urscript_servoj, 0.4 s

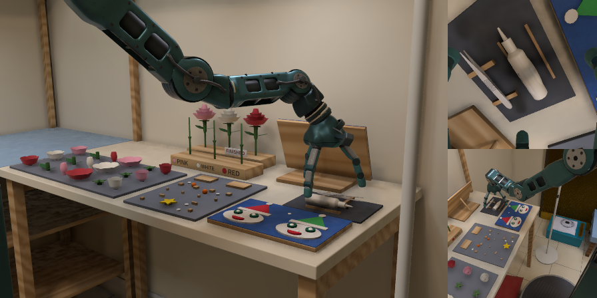R joints 11 40 51 -27 -57 -137, 637 -153 65, 4 -2 -100, -69 73 -4, 148, tips 0 -84 152, 72 42 153, -73 42 153. Torso joints 726. Base. Camera -219 -875 387, 59 78 -21, 79 -61 -2
servoj([0.1946, 0.6976, 0.8953, -0.4664, -1.0003, -2.3829])
rq_move(0)
set_thumb([0.000, -0.084, 0.152])
set_index([0.072, 0.042, 0.153])
set_middle([-0.073, 0.042, 0.153])
set_torso([0.726])
set_base([0.000, 0.000, 0.0000])

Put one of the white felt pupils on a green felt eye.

servoj([0.0903, 0.5762, 1.1388, -0.5564, -1.2342, -2.2201])
rq_move(39)
set_thumb([0.000, -0.069, 0.152])
set_index([0.061, 0.035, 0.152])
set_middle([-0.061, 0.036, 0.152])
set_base([0.000, 0.000, 0.0001])
